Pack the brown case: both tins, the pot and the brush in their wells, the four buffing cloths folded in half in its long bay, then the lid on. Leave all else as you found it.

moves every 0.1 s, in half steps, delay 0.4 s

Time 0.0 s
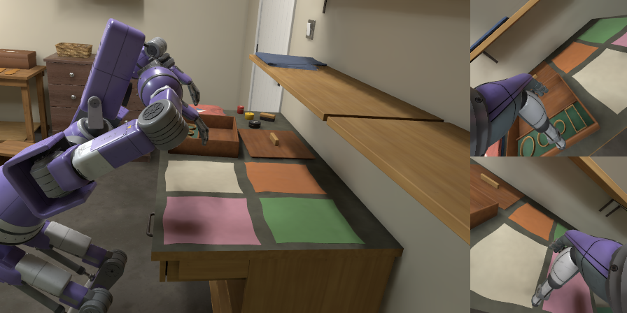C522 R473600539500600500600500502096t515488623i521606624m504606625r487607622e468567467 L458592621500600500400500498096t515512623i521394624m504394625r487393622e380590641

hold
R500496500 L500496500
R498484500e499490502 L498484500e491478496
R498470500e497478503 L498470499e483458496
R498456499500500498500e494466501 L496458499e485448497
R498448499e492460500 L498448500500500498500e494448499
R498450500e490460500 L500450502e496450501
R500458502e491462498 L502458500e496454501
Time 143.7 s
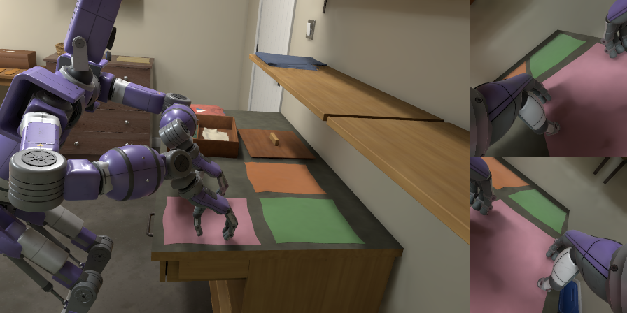C522 R501636464502600500599498513051t515514624i521580625m504580625r487581622e420580411 L495635511502600501401502486052t515487624i521420625m504420625r487420622e459589583

hold
R500512498t501500500 L500512500500500500500
L500510500
R500510498500500500500
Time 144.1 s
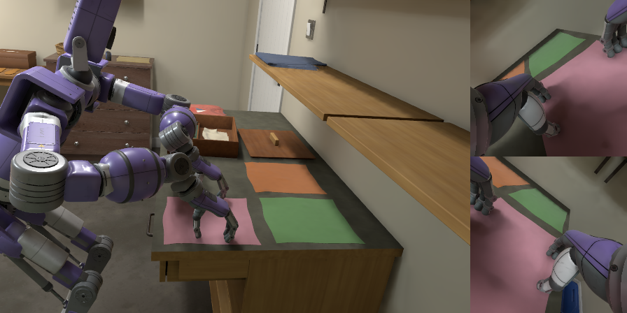C522 R502638465502600501599498513058t515510624i521583625m504583625r487583622e420580411 L495638511502600500401502486057t514489624i521417625m504417625r487416622e458590583

L500508500m500499500
Lt502501500
R500508498 Lt502501501
Rt502500501 Lt503501501
R500510498 L500510500m500499501
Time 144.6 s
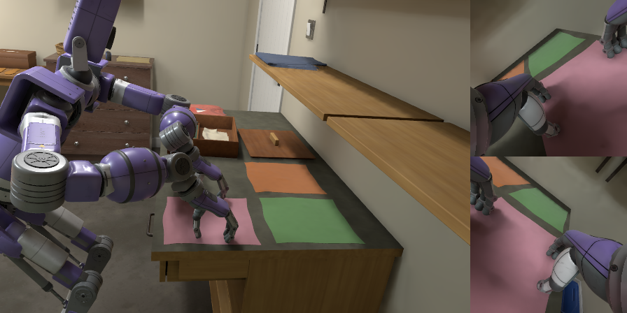C522 R502638465501600500599499513058t514510624i521583625m504583625r487583622e421581411 L495638511501600500401501486057t514490624i521417625m504417625r487416622e458590583

hold
Lm500501500
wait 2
Rt501501500i500498500m500498500r500499500 L498510500t502499500i500502500m500502500r500502500
R498510499500500500500t501506500i500496500r500494500 Lt502492500i500505500m500503500r500506500
R495510497499500502500t501502500i500498500r500498500 L496510499500500500500t502482498i499511499m500506499r500506500
Rt501505500i500497500m500498500r500495500 Lt502473495i499515498m500508498r500506500
R498510499t501514498i500492499m500495499r500496500 L498508500t503473495i499514498m500509499r500505500
R495510497t502524496i500487498m500492499 L498508500t501484497m500508500r500508500
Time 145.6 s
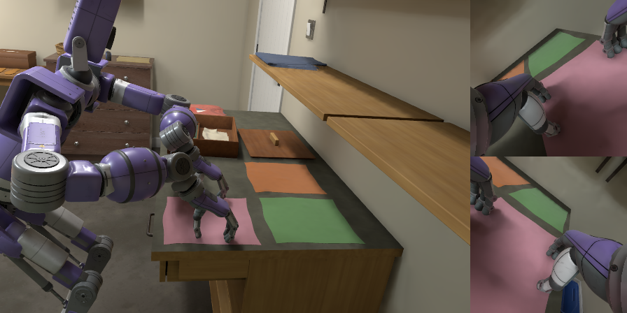C522 R502638465501600500599499513057t514511625i521582625m504582625r487583622e421581411 L495638511501600500401501487056t514489625i521418625m504417625r487417622e458590583

R495508497t502527495i500486498m500491499r500496500 Lt500497500i500505500m500506500r500507500
R495508497t502521495i500489498m500491499r500494500 L494508499t499506502i501499501m500502501r500503500
Rt500508498r500494500 Lt499513503i501495501m500499501r500499500
R494508499t500497501i500500501m500497500r500497500 L492508500t499517503i501491501m500496501r500495500
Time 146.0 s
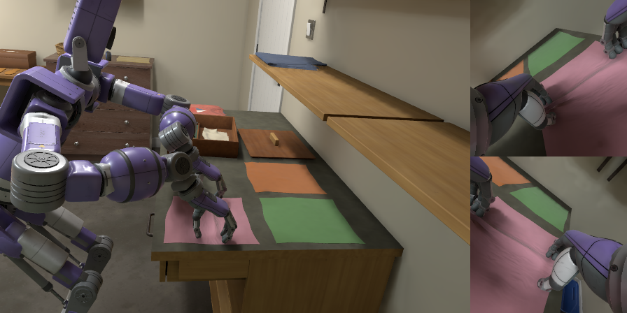C522 R501638465500600500599500514046t515516624i521576625m504579625r487577622e421581411 L494638511501600500401501487019t517464621i520433624m504426624r487425622e458591583

R494508499t499487504i500506502m500501502r500501500 L494508499t499512502i500493501m500498501r500498500
R493508497t499482504i500509502m500503502r500503500 L494508499t499511502i500494501m500499501r500499500
Rt499487503m500501502r500501500 L494510499t500507502i500499501m500501501r500502500
R495512497t499490502i500506501 L494510499t500499500m500500501r500505500
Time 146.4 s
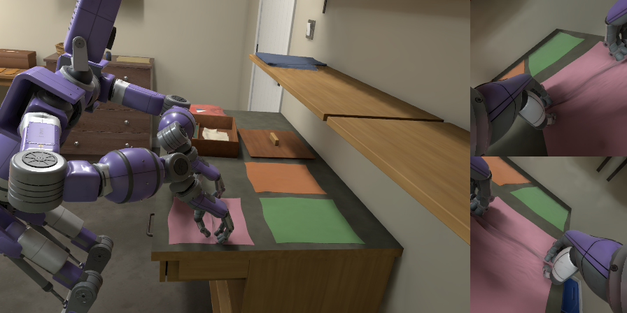C522 R500638464501600500599499514012t517540619i521564623m504570623r487572622e420580411 L494638511502600500401502486021t516467622i521434624m504429624r487429622e458591583

R493512497t499495502i500501501m500499501r500497500 L494510499t501491499i500505500m500503500
R491512498t500501501i500499500r500495500 L492512500t501483496i500510498m500506499
R491512498t501510498i500493499m500497499 L492510500t502478493i500514497m500508498
R491512496t502519494i500488497m501494498r500496500 L492510500t502482494i499514497m500508498r500502500
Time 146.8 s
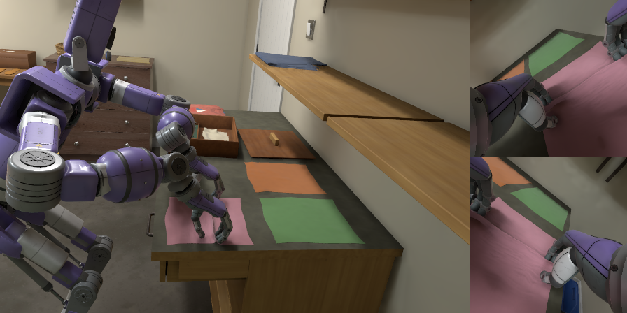C522 R499638464501600500599499514028t516528623i521570625m504571625r487573622e419580411 L493638511502600500401502486033t515474624i521427625m504426625r487427622e458591583

R493510497t502521493i500487497m501493498 L494508499t501489496i499510498m500506499r500504500
R493508497m500494499r500498500 L496508499t500495499m500504500r500504500
R493508497t500504499m500496500r500497500 L494508499t500495499i500507499m500504500r500504500
R493508497t500505499i499494499m500496500r500496500 L492510500r500503500
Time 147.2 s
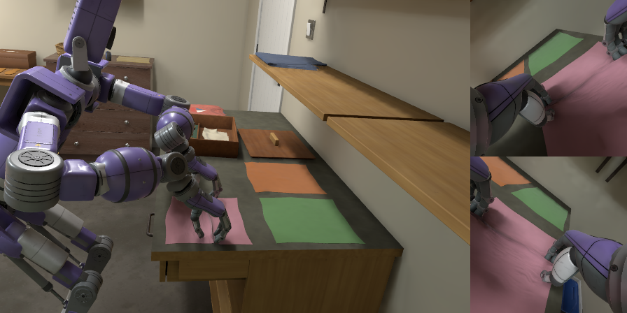C522 R499638464501600500599499514026t515530623i521569625m504571625r487568622e418580410 L492638511502600500401502487012t516459620i521434624m504431624r487431622e458591583

Rt500506498i499493498 Lt501494498i500509498m500503500r500503500
R493510497t500507498i499492498m500496500r500497500 L494510499t500495499m500503500r500503500
Rt501508498i500491498r500497500 L492510500t500494498r500503500
R493512496t501508497i500490497m500497499 L491510498t500492497i500510497m500503499
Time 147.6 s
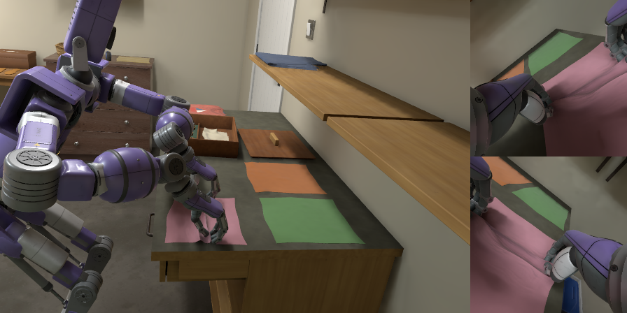C522 R498638464501600500599499514000t517546618i521560623m504563623r487565622e418579410 L491638510502600500401502486000t517453619i521438624m504438623r487436622e458591583

R491512496t501508497i500489497m500496499r500497500 L492510500t501491496i500511497m500504499r500502500
Rt501509496i499488496 Lt501490496i500512497
R491512498 L494510499i499513496
R491512496i499487496m500497499r500498500 L493510497t501489495m500504499r500502500
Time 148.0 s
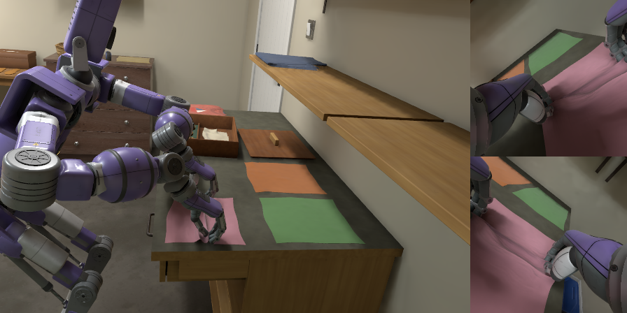C522 R497638464502600500599498514000t517548619i521561624m504560623r487561622e417579410 L491638510502600499401502486000t517453620i521438624m504439624r487439622e458592583

R491512496 L491510498i499513496
R491510496t501510496m500496499 L492510500
L492510500t501488495
R495512495i500486496 Li499514496m500504499
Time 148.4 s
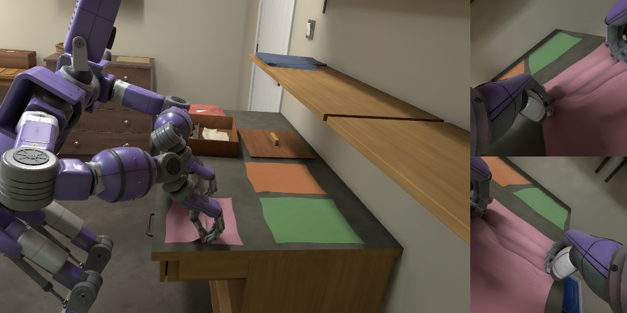C522 R496638464502600500599498514000t517548619i520561624m504559623r487558622e416579410 L490638510502600499401502486000t517452620i521439625m504441624r487441622e458592583

R495512497t501511495m500496499r500499500 Lr500501500
R495512497 Lt501487494i499515495m501505498
Ri500486495m500495498 Lr500502500
R495512497t501512494i499485495r500499500
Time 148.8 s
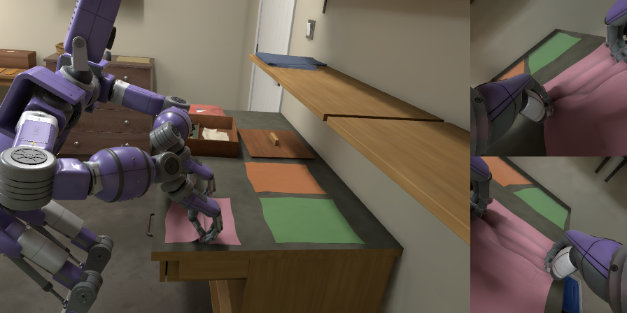C522 R495638464502600500599498514000t516548620i520561625m504558624r487557622e416579409 L489638510502600499401502486000t517452620i521438625m504441624r487443622e458592583

L496510501
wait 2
Rt502513494r500499500
hold
R497510497 L498508500
R497502497 L498500500
R497492497 L498490500
R500474498 L500472500502500501500
R502458500 L504456499
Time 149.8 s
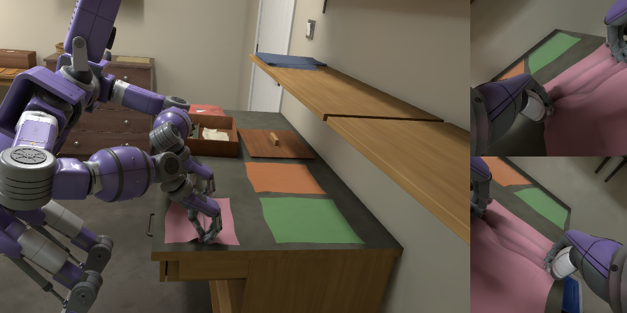C522 R495638464502600500599498514000t516547620i520560625m504557624r488555622e415578409 L489638510502600499401502486000t517452621i521439625m505442624r487445622e458592583

R504446501 L506448501
R507440503 L509442502500502502500e508460498
R510438506 L510438508e510442506
R511442510 L511440512500500502500e507438513
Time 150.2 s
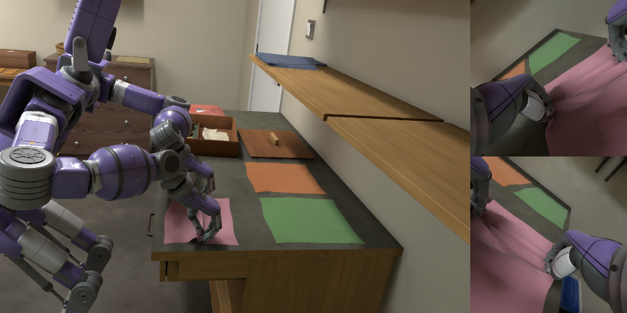C522 R495637464500600500599500513000t516547620i520560625m504557624r488554622e415578409 L488636510501600500401501486000t517452621i521439625m505442624r487445622e458591582

R512442516500502502500 L514442515500500502500e504434516
R512444518 L514442517e501440514
R514444524499502502500 L516442523500500502500e499454521
R515446527 L517446527e497470523
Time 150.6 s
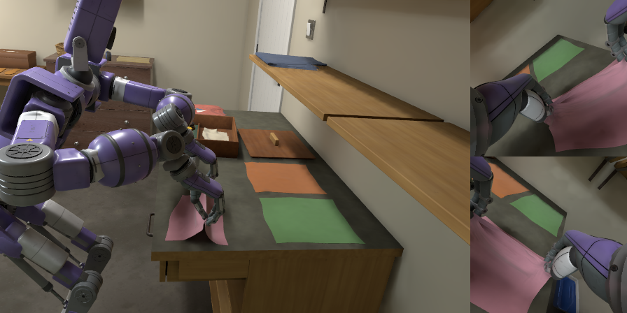C522 R496623464500600500599500513000t516547620i520560625m504557624r488554622e416576409 L490623511500600501401500487000t517452621i521439625m505442624r487445622e460582583

R514450532 L516450531500502500500e495468530
R513454536 L515454538e492456535
R512458544 L514458544e489458542
R511464549500502500500 L513464546e489474542
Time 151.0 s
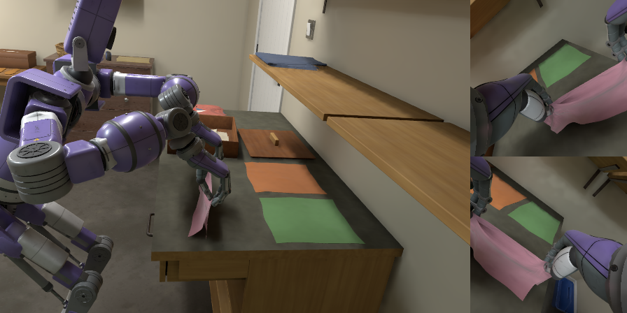C522 R499611468499600500599501512000t516547620i520560625m504557624r488554622e423576412 L493610515499600501401499488000t517452621i521439625m505442624r487445622e460570586

R510468553 L512468553e488486546
R509472555 L511470555500502500500e487488548
R509476555 L509476555
R509480555 L509480555
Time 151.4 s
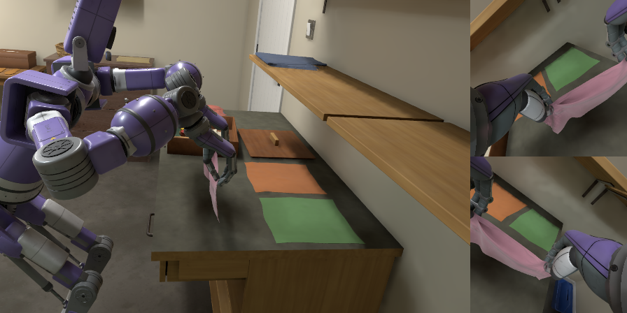C522 R501601476499600499599501512000t516547620i520560625m504557624r488554622e433575417 L496600522499600501401499488000t517452621i521439625m505442624r487445622e459562593

R508486552500502500500 L507484550
R506490542 L506488542
R503494530 L505494530
R502496518 L502498518
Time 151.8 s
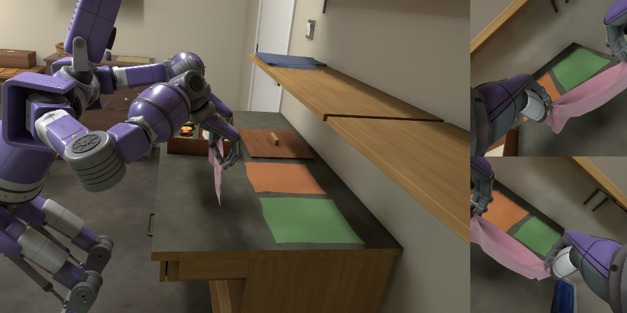C522 R504594488499600499599501511000t516547620i520560625m504557624r488554622e443574425 L499594534499600501401499489000t517452621i521439625m505442624r487445622e456559603

R502498508 L502498508
R500500502
L500500500
hold
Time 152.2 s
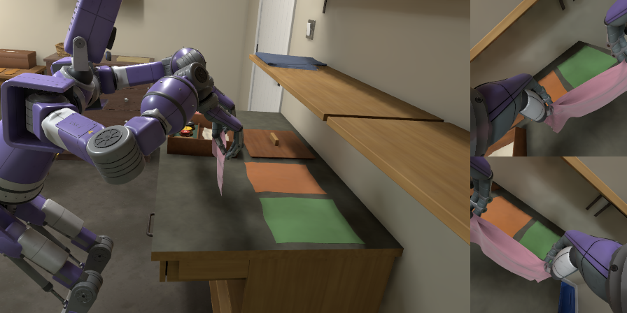C522 R505592497499600499599501510000t516547620i520560625m504557624r488554622e451573432 L500591543499600501401499489000t517452621i521439625m505442624r487445622e453559611

hold
hold
hold
hold
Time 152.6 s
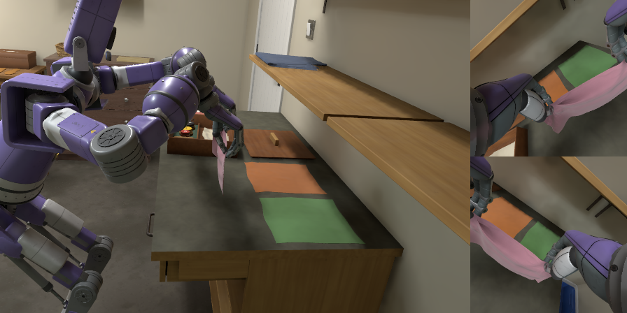C522 R505591498499600499599501510000t516547620i520560625m504557624r488554622e451573433 L500591544499600501401499489000t517452621i521439625m505442624r487445622e453559611

hold
hold
hold
hold
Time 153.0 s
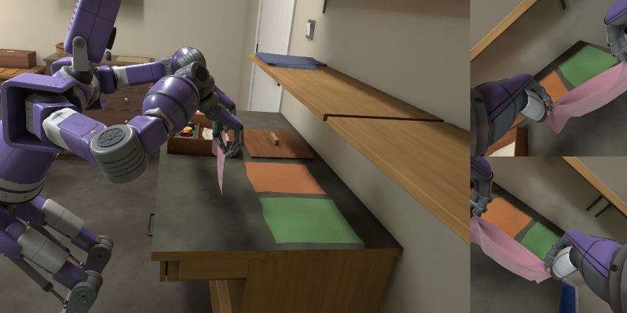C522 R505592498499600500599501510000t516547620i520560625m504557624r488554622e451573432 L500591544499600501401499489000t517452621i521439625m505442624r487445622e453559611

hold
B500502500
B502506500
B504512501
B505518501
B507523502
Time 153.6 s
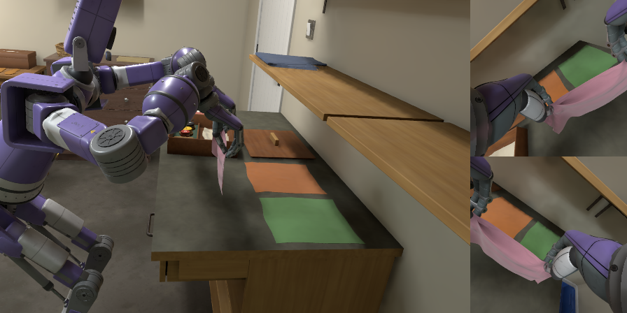C522 R505592498499600500599501510000t516547620i520560625m504557624r488554622e451573432 L500591544499600501401499489000t517452621i521439625m505442624r487445622e453559611

L499500502498502500500 B508527502
L500500500 B510531502
B510534502
B511536502
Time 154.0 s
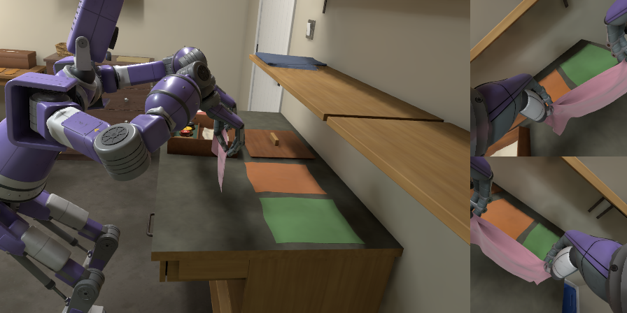C522 R506592502499600500599501510000t516547620i520560625m504557624r488554622e452573437 L501591549499600501401499489000t517452621i521439625m505442624r487445622e453559616

B511536502
B511535502
B510533502
B509532502
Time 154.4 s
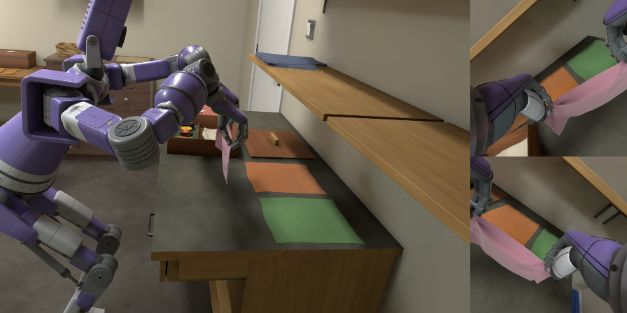C522 R509592517499600500599501511000t516547620i520560625m504557624r488554622e455573451 L504591563499600500401499489000t517452621i521439625m505442624r487445622e455559630

B508528502
B507524502
B506519501
B504513501
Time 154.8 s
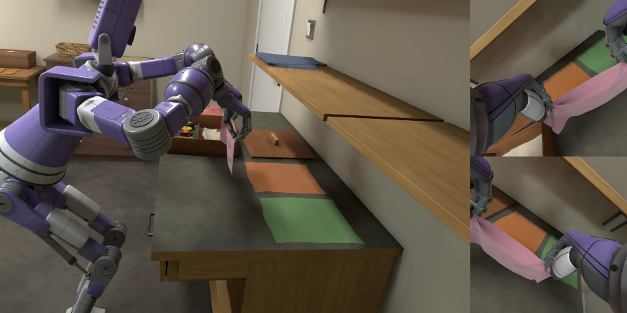C522 R512592533499600499599501512000t516547620i520560625m504557624r488554622e459573467 L507591580499600500401499489000t517452621i521439625m505442624r487445622e458559647

B503508500
hold
hold
hold
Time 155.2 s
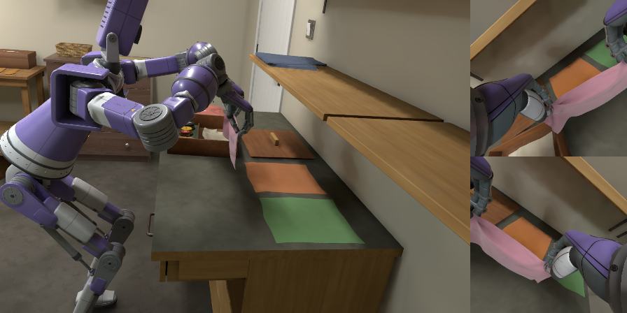C522 R514592545499600499599501512000t516547620i520560625m504557624r488554622e461573479 L508591592499600500401499488000t517452621i521439625m505442624r487445622e459559658

hold
hold
hold
hold
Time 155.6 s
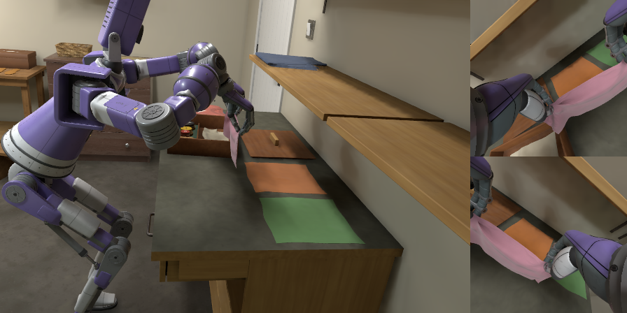C522 R514592547499600499599501512000t516547620i520560625m504557624r488554622e462573481 L509591594499600500401499488000t517452621i521439625m505442624r487445622e460559660

hold
hold
hold
R501500512 L501500512
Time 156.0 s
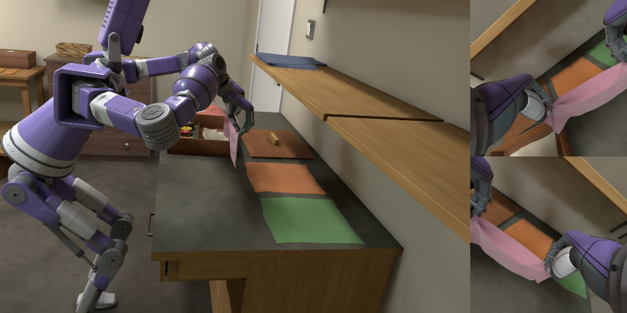C522 R514592547499600499599501512000t516547620i520560625m504557624r488554622e462573481 L509591593499600500401499488000t517452621i521439625m505442624r487445622e460559660

R500498525500502500500 L500498527
R500496543 L500498543500502500500
R499496558500502500500 L501498555500504500500
R500496570500502500500 L502498569
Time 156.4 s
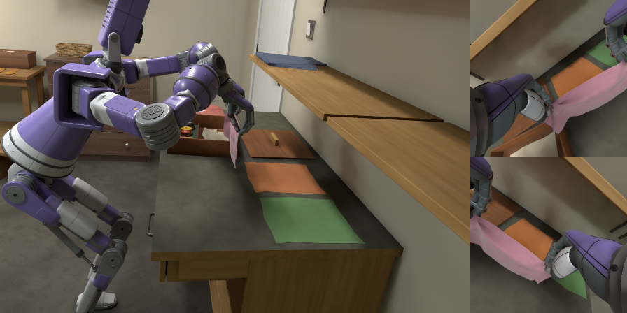C522 R514592547499600499599501512000t516547620i520560625m504557624r488554622e462573481 L509591593499600500401499488000t517452621i521439625m505442624r487445622e460559660

R501496576500504498500 L504498577500502500500
R503498582 L505498583500504500500e456508559
R503498582500504498500e530486569 L505498583e453506556
R502498580 L506498581500502498500e458508547
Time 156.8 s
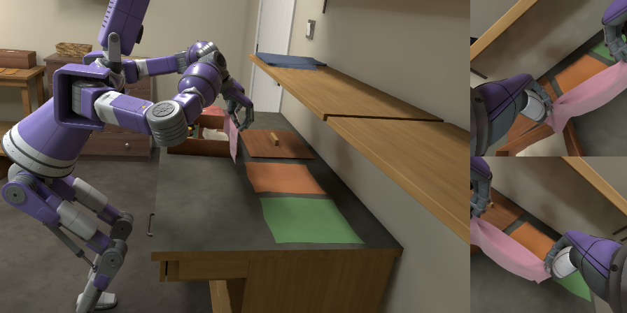C522 R514591558499600500599501511000t516547620i520560625m504557624r488554622e467572488 L509591604499600501401499490000t517452621i521439625m505442624r487445622e456561667

R504498579502502500500 L510498580500502498500e455508545
R506500579502502500500 L510500580500502500500
R506496581 L512498579500502500500
R506500581500502500500 L513500581
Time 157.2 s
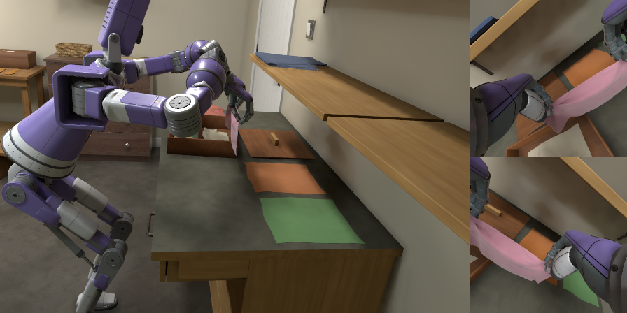C522 R515591573499600499600501508000t516547620i520560625m504557624r488554622e475570502 L510590619499600500400499492000t517452621i521439625m505442624r487445622e447563679

R508500580e506482577 L512500579500502500500
R510500580e500466572 L514500579
R510500578501500498500e497468566 L516500578
R512504577e495482575 L516502578
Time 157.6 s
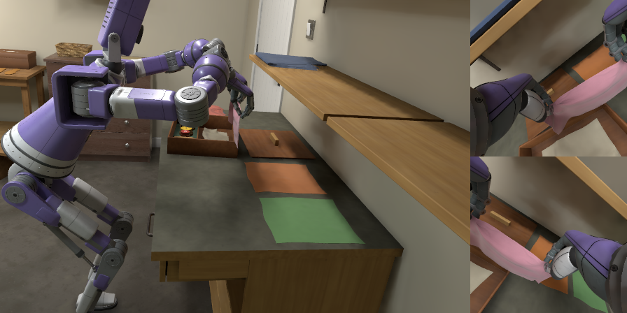C522 R516590592500600500600500507000t516547620i520560625m504557624r488554622e479568518 L513590639500600500400500494000t517452621i521439625m505442624r487445622e438565688

R514506579 L519504580
R519514574 L522516575
R521530565e487500567 L521530565
R513542540e492496537 L513542538
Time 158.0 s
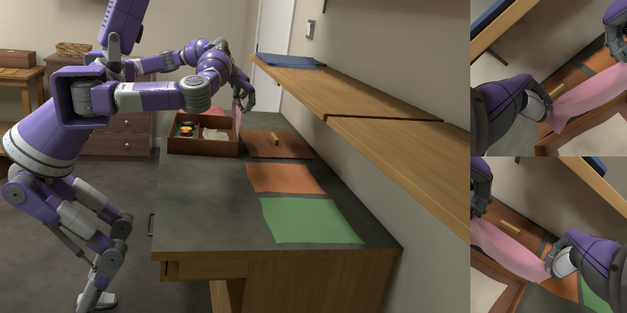C522 R519590609500600500600500506000t516547620i520560625m504557624r488554622e479563534 L516590656499600500400499494000t517452621i521439625m505442624r487445622e432566692

R505546513e499498506 L503548514
R500538498e504504491 L498538500
R497526497e502504491 L498524499e489506507
R493516497e501502496 L494516499e487500507
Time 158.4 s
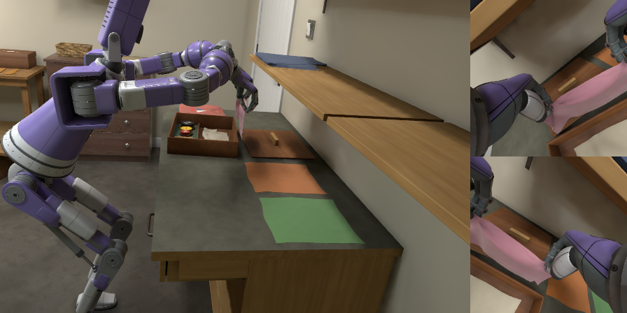C522 R522595624500600500600500506000t516547620i520560625m504557624r488554622e477562550 L520594670499600500400499494000t517452621i521439625m505442624r487445622e429568694

R489506498 L489504498500500498500
R481512498 L483512498
R479512499 L477512499
R473514498 L473514498
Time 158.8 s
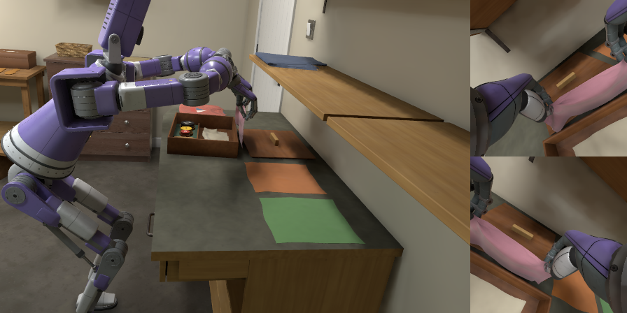C522 R522602625500600500600500506000t516547620i520560625m504557624r488554622e477562550 L520602671500600500400500494000t517452621i521439625m505442624r487445622e427572695

R469516499 L469516499
R469518499 L469518497
R469520497 L469518499
R469520497500502498500 L469518499500500498500
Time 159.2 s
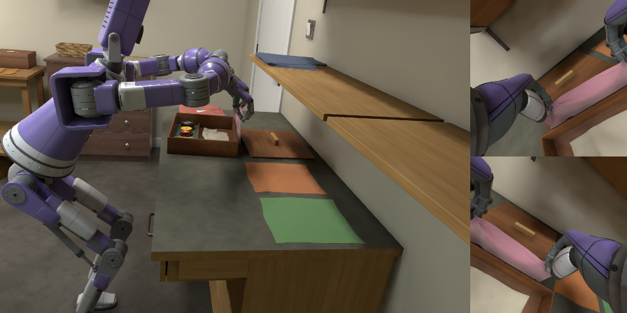C522 R518604624500600500600500506000t516547620i520560625m504557624r488554622e477563549 L516604671500600500400500494000t517452621i521439625m505442624r487445622e424572697

R469518499499502496500 L469520497501500496500
R469520499499500494500e501502494 L469520497501500494500
R469522499501500494500 L469522499499500494500
R471522499501500494500 L471522499499500494500
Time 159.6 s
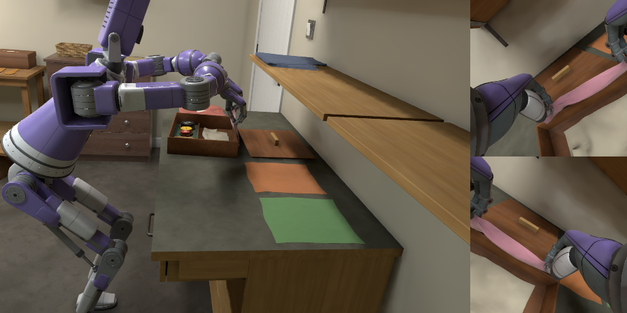C522 R511608624501600500600499506000t516547620i520560625m504557624r488554622e478565547 L509608670501600500400501494000t517452621i521439625m505442624r487445622e418573700

R473524498499500496500 L473524498501500496500
R473524498501500496500 L473524498501500496500
R473526498501500494500 L473526498501500494500
R475528498500500492500 L473528500500500492500
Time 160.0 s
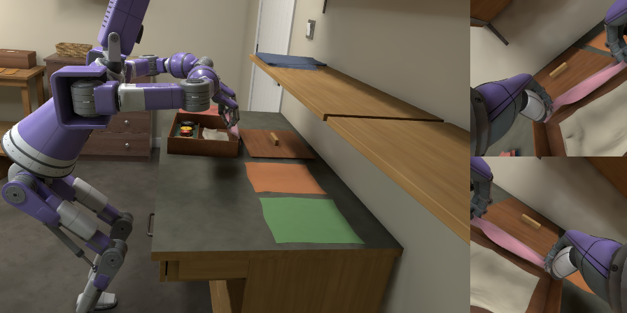C522 R506612624505600500600495505000t516547620i520560625m504557624r488554622e478566546 L503612670504600500400504494000t517452621i521439625m505442624r487445622e410574702

R475528500501500494500 L475528500501500494500
R475528500501500494500 L477528499499500494500
R477528499499500494500 L477528497499502494500
R477530497499500494500e498508509 L475530500501500494500
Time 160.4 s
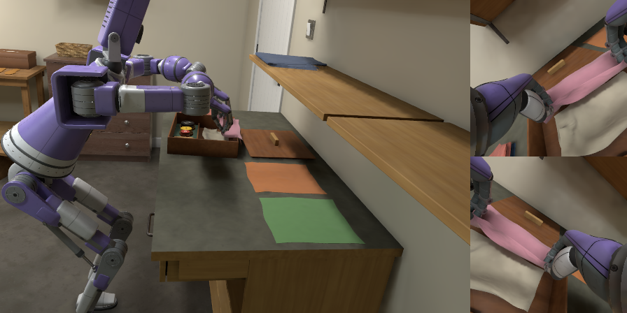C522 R499618623510600501599490505000t516547620i520560625m504557624r488554622e478569546 L497618670510600501401510494000t517452621i521439625m505442624r487445622e402575704

R477528499501500494500 L477530499501500494500
R477528499501500494500 L479530499501500494500
R479530499501500496500 L479530499501500494500
R481528498501500496500 L481526498
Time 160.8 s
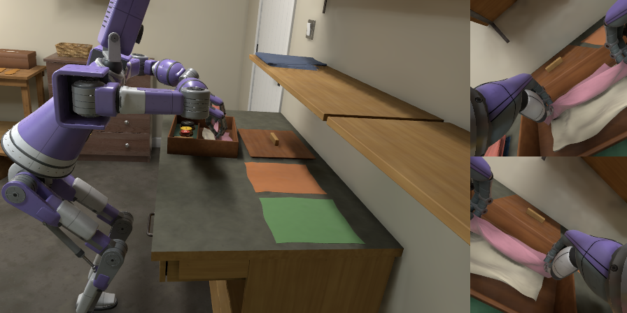C522 R495623623514599501599486505000t516547620i520560625m504557624r488554622e478573547 L492623669514599500401514495000t517452621i521439625m505442624r487445622e395575705

R485522499499500496500e497524505 L485522499500500498500
R492514500 L490516500500500498500
R494510499500500498500 L494510499
L498504500
